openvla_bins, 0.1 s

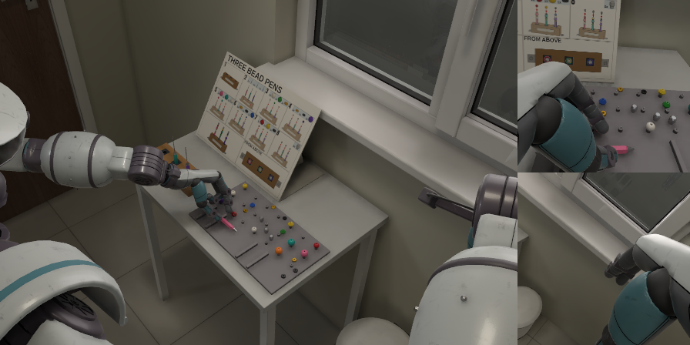R 345 142 811, 0 74 67, 64 -51 57, 119, tips 21 -14 152, 30 130 154, 6 130 155. L -101 107 1449, 46 84 28, -59 52 -62, 8, tips 21 -38 153, 24 -79 155, 9 -54 93. Base. Camera 1823, 0 -74 -67

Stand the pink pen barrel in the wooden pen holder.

128 128 128 128 128 128 255 128 128 128 128 128 128 128 128 128 128 133 132 128 128 128 19 128 128 128 128 128 128 128 128 128 128 128 128
